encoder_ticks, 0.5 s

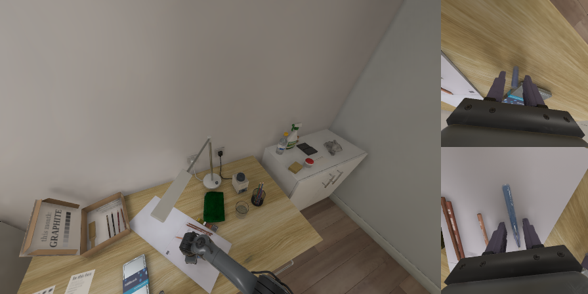R joints 28 -11 -35 41 -20 -69 -12, 472 36 769, 0 0 -100, -92 38 0, 36. L joints -16 12 -26 96 32 -60 26, 363 225 781, 35 18 -92, -46 89 0, 38. Torso joints 648. Base. Camera 240 -27 1709, 71 -24 -66, -32 -95 0
2362,1919,1647,2518,1819,1262,1906,36,1868,2189,1747,3144,2412,1367,2348,38,648,0,0,2048

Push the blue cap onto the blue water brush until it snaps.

2362,1919,1648,2518,1819,1262,1906,8,1868,2190,1747,3145,2412,1367,2348,8,648,0,0,2048
